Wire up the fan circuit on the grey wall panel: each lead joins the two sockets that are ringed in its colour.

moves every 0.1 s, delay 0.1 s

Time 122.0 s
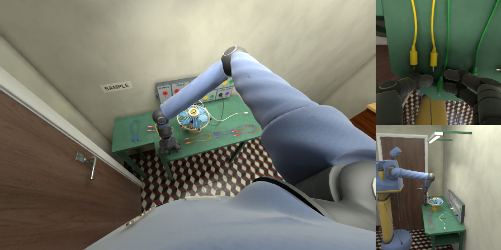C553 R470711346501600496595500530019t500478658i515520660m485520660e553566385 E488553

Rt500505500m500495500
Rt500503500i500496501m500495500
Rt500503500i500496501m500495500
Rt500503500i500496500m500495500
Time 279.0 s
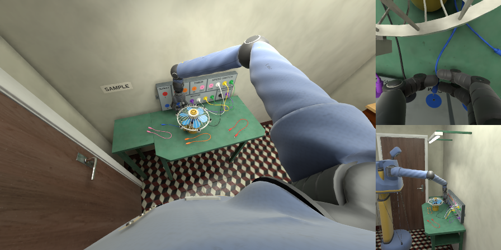C553 R482694440497599510409501458000t500488659i515506660m485511662e570557385 E488553

R497499504502497500500
R497498503502497500500
R498498502
R499499502501498500500
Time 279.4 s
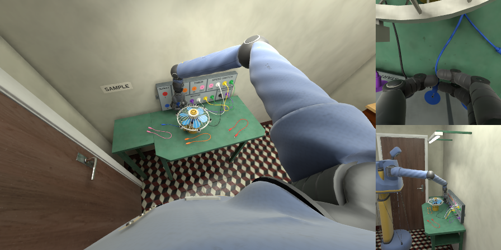C553 R481694442496599512411502454000t500488659i515506660m485511662e570557386 E488553

R499500502
R498502502
R498502502
R498502502
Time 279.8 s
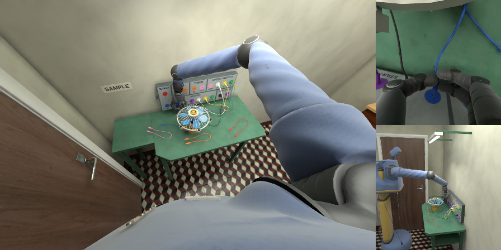C553 R480695443495599512412502453000t500488659i515506660m485511662e569557386 E488553

R498500503
R498498503
R497497505
R497497507
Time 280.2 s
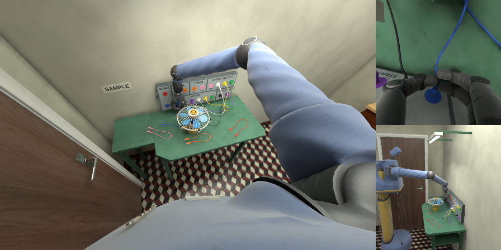C553 R480696444495599512412502453000t500488659i515506660m485510662e568558386 E488553

R496497509
R495497512
R495498511
hold
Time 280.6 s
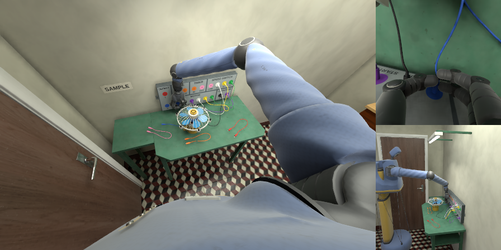C553 R479695447496599512412502453000t500489658i515506660m485511661e565559387 E488553

R497498504
R498498501
hold
hold
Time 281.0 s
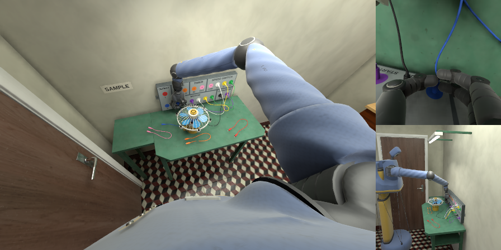C553 R480695447496599512412502453000t500488659i515506660m485511661e566559386 E488553

R499498498
hold
hold
hold
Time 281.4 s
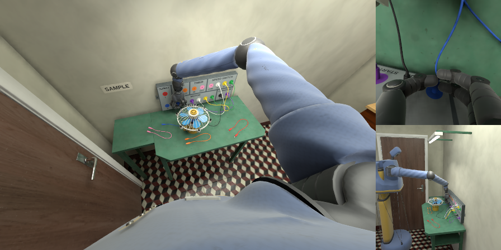C553 R480695447495599512412502453000t500488659i515506660m485511662e567558386 E488553

R500498498
hold
hold
hold
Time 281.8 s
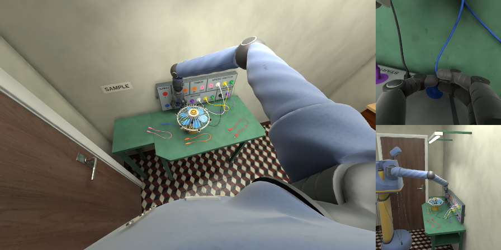C553 R480695446495599512412502453000t500488659i515506660m485511662e567558386 E488553

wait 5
Rt500503498i500500499m500495497
Rt500498499i500506500m500501498
Rt500492500i500512500m500507498
Rt500490501i500514501m500510499
R499498499t500492500m500509500
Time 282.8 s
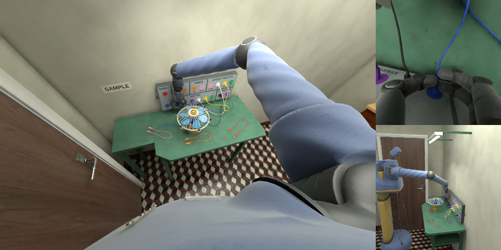C553 R480695446495599512412502453004t500485659i515511660m485513660e567558386 E488553

Ri500505500
Rm500502500
hold
hold
hold
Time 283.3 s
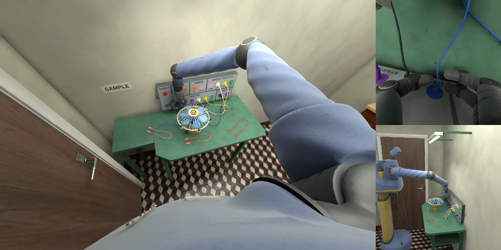C553 R480695446495599512412502453021t500477659i515521660m485521660e567558386 E488553

R499495498
R498488496
R493485491499495500500
R485490481498486499500
R478497474497479499500
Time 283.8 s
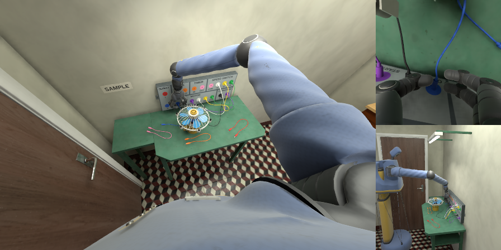C553 R479691445495599512413501451021t500477659i515521660m485521660e568556386 E488553

R472504470496474498500
R468510466496470498500e469500501
R466514463497467498500e464499501
R466516460497465498500
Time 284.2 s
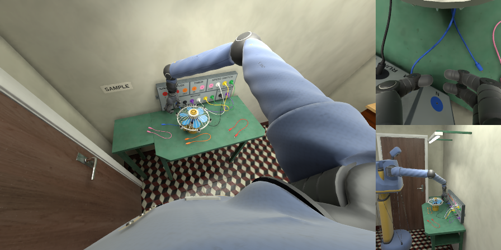C553 R468693432494600505437500422021t500477659i515521660m485521660e559554386 E488553

R468519457498465498500
R474519460499470499500
R483515467500478500500
R489510476501486500500
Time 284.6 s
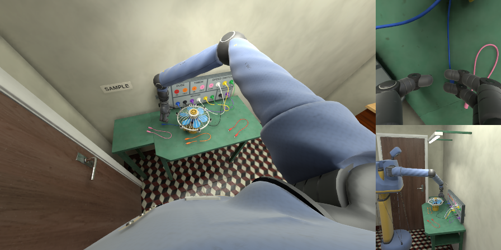C553 R455702414496600499485499401021t500477659i515521660m485521660e545554385 E488553

R494506485501492501500
R497503492500496501500
R499500496
hold
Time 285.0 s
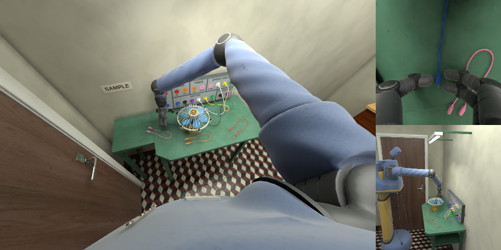C553 R453704408495600500496500400021t500477659i515521660m485521660e544555385 E488553

hold
hold
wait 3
R501499499
hold
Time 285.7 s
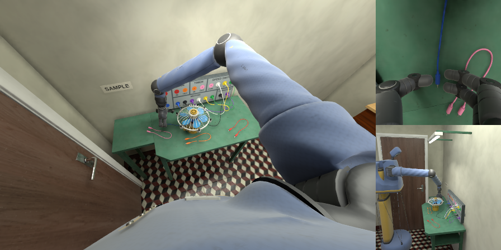C553 R453704408495600500496499400021t500477659i515521660m485521660e544555385 E488553

hold
R499498499
hold
R499499499
R499505499500498499500
R499511500500496499500e490507498
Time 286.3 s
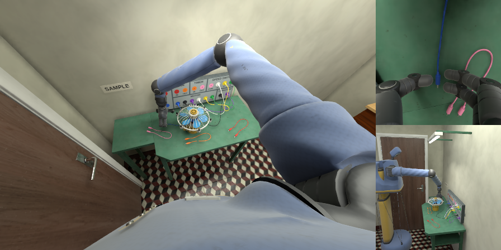C553 R453705408495600500497499400021t500477659i515521660m485521660e543555385 E488553

R499514499e491508498
R498512499501498500500e495510498
R499509499501499500500e496511499
R500504499e496507500
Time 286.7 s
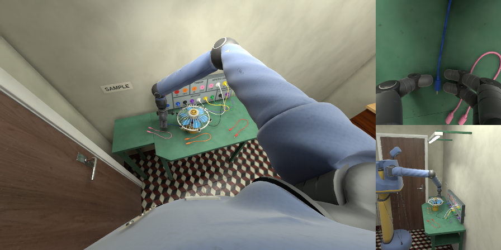C553 R453711408496600500501500400021t500477659i515521660m485521660e541559385 E488553

R500503498
hold
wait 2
Rt500504500i500498501m500497500
Rt500506500i500496501m500495500
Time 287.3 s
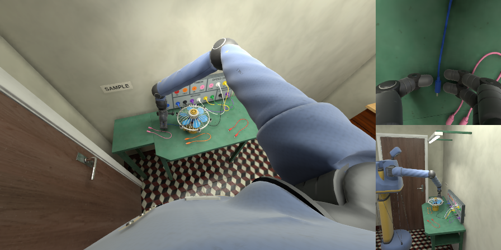C553 R453712408496600500501500400021t500478659i515520659m485521660e541559385 E488553

Ri500496501m500495500
Rt500504500i500495500m500495500
Rt500503500i500495500m500495500
Rt500503500i500495500m500495500
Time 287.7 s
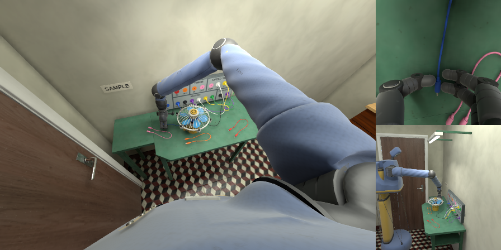C553 R453712408496600500501500400009t500484659i515515660m485515660e541559385 E488553

Rt500498500i500496501m500501500
Ri500496501m500501500
Ri500495500
Ri500495500
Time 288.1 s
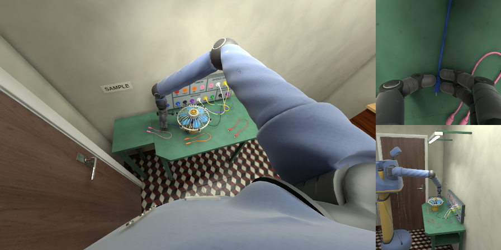C553 R453712408496600500501500400008t500483659i515511660m485515660e541559385 E488553

Ri500495500
Ri500495500
Rt500503499i500499500m500498499
Rt500508496i500496497m500494497
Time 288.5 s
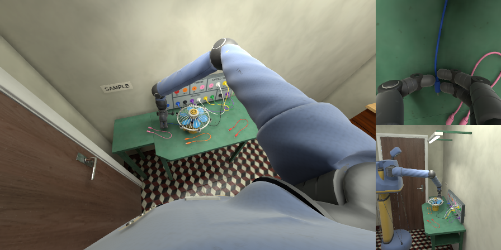C553 R453712408496600500501500400006t500482659i515506660m485515660e541559385 E488553

Rt500513493i500493495m500490495
Rt500511495
Rt500507497i500495498m500492497
Rt500507497
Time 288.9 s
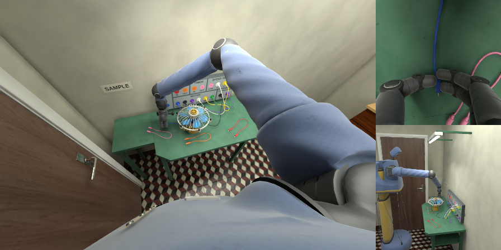C553 R453712408496600500501500400001t500486657i515504659m485514660e541559385 E488553

Rt500508496i500494497m500491496
hold
Rt500509496
hold
hold
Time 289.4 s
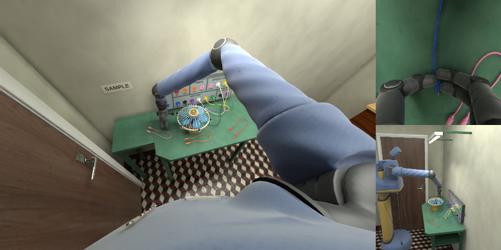C553 R453712408496600500501500400001t500486658i515504659m485514660e541559385 E488553

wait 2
R500500499
hold
Rt500509495i500493496m500490495
Rt500510494i500492495m500489495
Rt500512493i500491495m500488494
Rm500487494
R499499499500501500500
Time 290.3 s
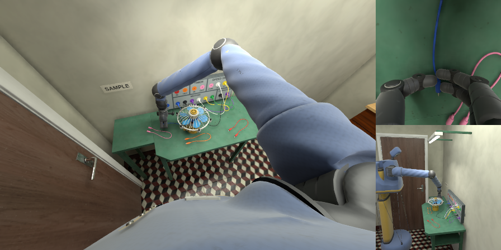C553 R453712409495600500501500400000t500486658i515504659m485514660e541559385 E488553

R497492502500507500500t500512493
R495484505500515500500t500511494m500488494
R494476509500524500500t500509495i500494496m500490495
R494472512500531501500t500510495i500493496m500489495
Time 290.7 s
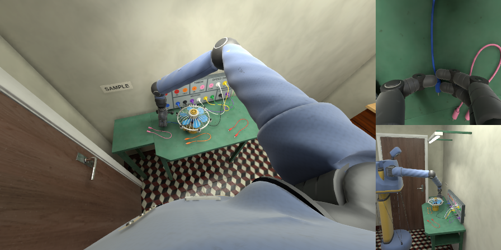C553 R451706411495600501480500402000t500486658i515504659m485514661e543558385 E488553

R498473516500536501500t500512494i500492495m500488494e508502501
R503478518501538502500t500513492i500490494m500487493e512504501
R507483522501539502500e512508501
R511488525502539502500e511511501
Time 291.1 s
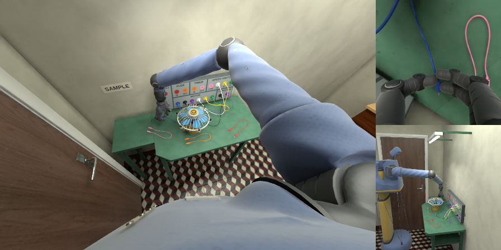C553 R451698418494600504437499422000t500486658i515504660m485514661e547559385 E488553

R513491527502537501500
R513492525502534501500
R511494520502528501500
R508497514502520501500
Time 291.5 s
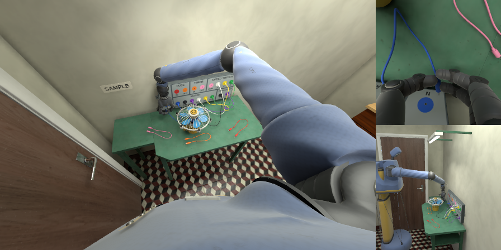C553 R457694430496599509405499469000t500486658i515504660m485514661e553563385 E488553

R504497509502513500500
R502497505501508500500t500512493i500491495m500487494
Rt500509495i500493496m500490495
hold
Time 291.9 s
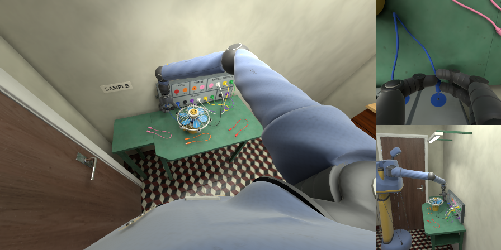C553 R459694433496599511402498482000t500486658i515504660m485514661e554564385 E488553

hold
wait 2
R499499503501499499500
R499499507
R498498507501499500500
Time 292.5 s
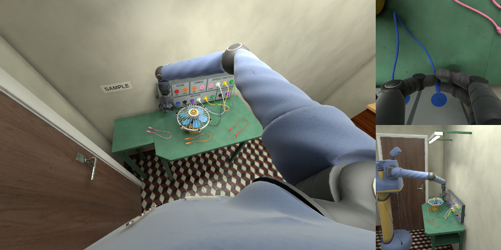C553 R459694434497599511402499482000t500486658i515504660m485514661e553564385 E488553

R498498505500499500500
R499500504
R499502503e492501499
R499502502
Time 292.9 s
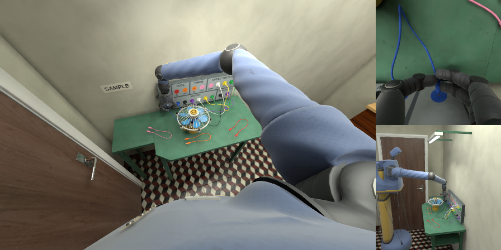C553 R458694437497599511402499480000t500486658i515504660m485514661e551564385 E488553

R498501502501500500500
R498501502
R498499504
R497498505
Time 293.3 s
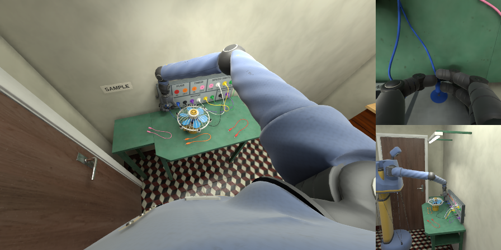C553 R458696439497599512402499480000t500486658i515504660m485514661e550565385 E488553

R497497506t500511494i500492495m500488494
R496498508t500510494m500489494
R496498511t500508496i500494497m500491496
R496498510t500506497i500496497m500493496
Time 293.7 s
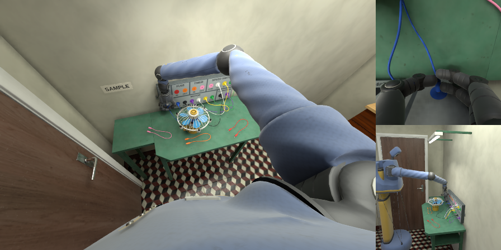C553 R456695441497599512402499480000t500486658i515504660m485514661e547565385 E488553

Rt500503499i500498499m500495498
R499499504
R500499501
R500499500
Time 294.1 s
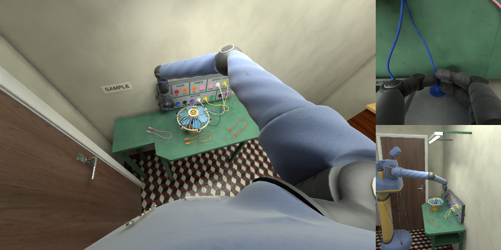C553 R456695442497599512402499480002t500485659i515504660m485514661e547565386 E488553

hold
hold
R499498498
hold
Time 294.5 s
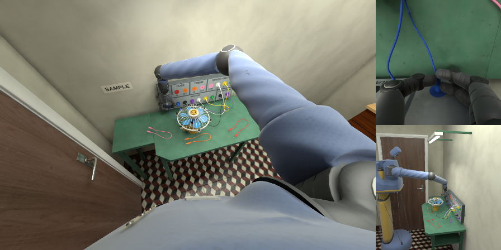C553 R456695441497599512402499480002t500485659i515504660m485514661e548565385 E488553

hold
hold
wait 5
Rt500501498i500503499m500499498
Rt500496500i500511500m500504499
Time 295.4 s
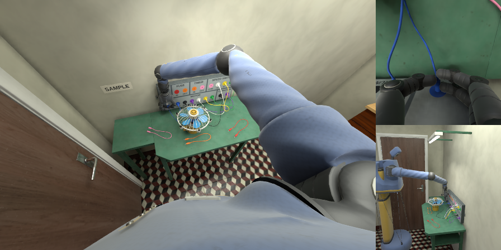C553 R456695441497599512402499480002t500485659i515505660m485513661e548565385 E488553

Rt500493501i500515500m500507499
Rt500493501i500513500m500507500
Rt500496500
Ri500503500m500502500
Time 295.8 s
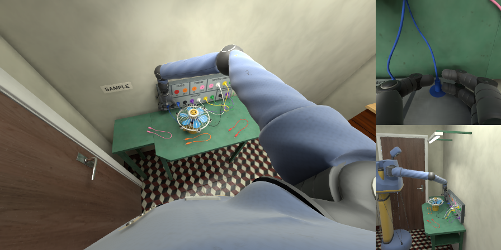C553 R456695441497599512402499480019t500478659i515519660m485520660e548565385 E488553

hold
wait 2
R500496498
R500490497
R499485493500498500500
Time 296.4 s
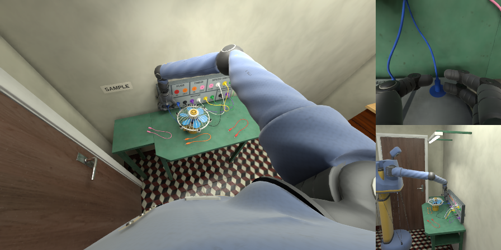C553 R457695441497599512402499480021t500477659i515521660m485521660e548565385 E488553

R494488485499493500500
R487496477499489499500
R480503468498483498500
R475508460498478498500
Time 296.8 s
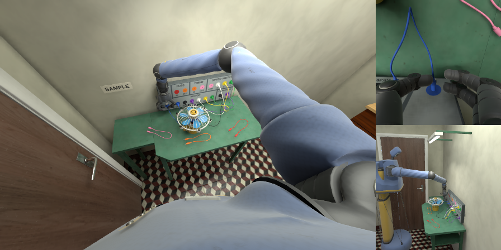C553 R454691435496599511404499472021t500477659i515521660m485521660e549562385 E488553

R470511452498474499500e478501499
R467514447498471499500
R465514445498468499500
R466514447498469498500
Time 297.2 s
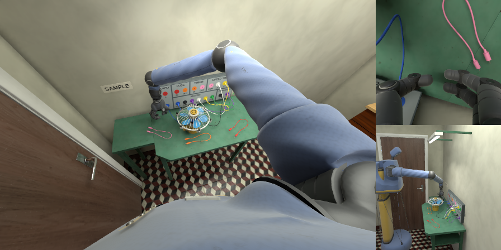C553 R441696413495600506425500434021t500477659i515521660m485521660e539561384 E488553

R468514450498472498500
R472513457499475499500e467503494
R479510467499481499500
R486506476499487499500
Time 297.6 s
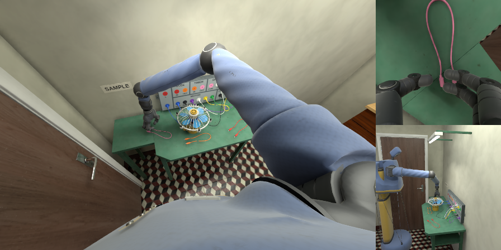C553 R430702395495600503454500411021t500477659i515521660m485521660e528562382 E488553

R491503485499492500500
R495502491500495500500
hold
hold
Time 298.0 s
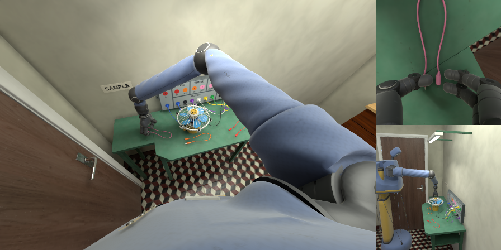C553 R426704388496600502467500405021t500477659i515521660m485521660e523562381 E488553

hold
R499500499
R498505497505500499500
R498510496509500497500
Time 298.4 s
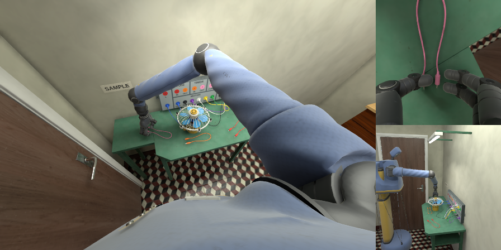C553 R426704388496600502467501406021t500477659i515521660m485521660e523562381 E488553

R498513496508500497500
R498513496
R498510496498500501500
R498505495493500502500
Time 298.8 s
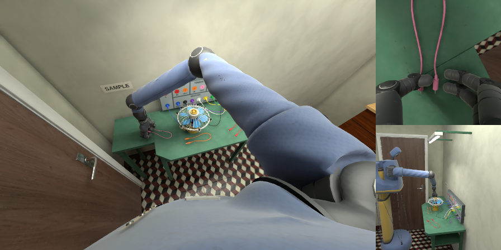C553 R425710387499599510467509406021t500477659i515521660m485521660e518565379 E488553

R499501496493500502500
R499501496495500502500
hold
hold
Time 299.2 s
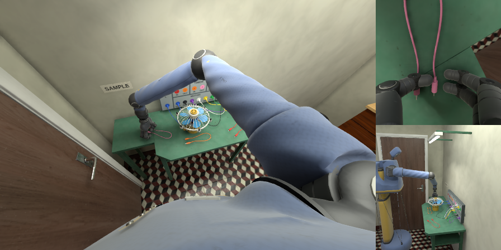C553 R425711386496600502467500406021t500477659i515521660m485521660e520567380 E488553

hold
Rt500501499
Rt500503499i500499500m500499500
Rt500506500i500495500m500495500
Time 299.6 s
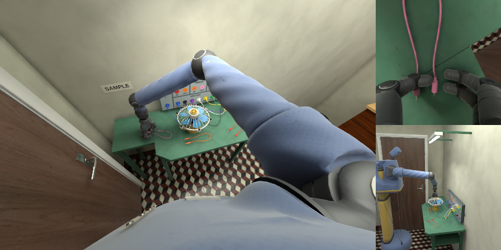C553 R425711386496600502467500406021t500477658i515521660m485521660e521567380 E488553

hold
Ri500495500m500495499
Rt500503500i500495500m500495500
R499500498t500503500i500495500m500495500
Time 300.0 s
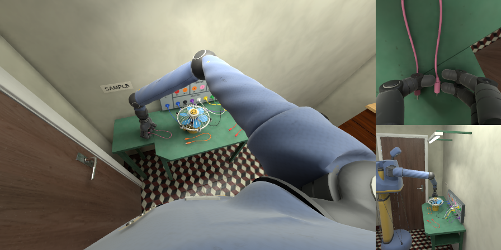C553 R425711385496600502467500406009t500483659i515515660m485515660e521568380 E488553

Rt500503500i500495500m500495500
Rt500498500i500496501m500501500
Ri500496501
Ri500495501
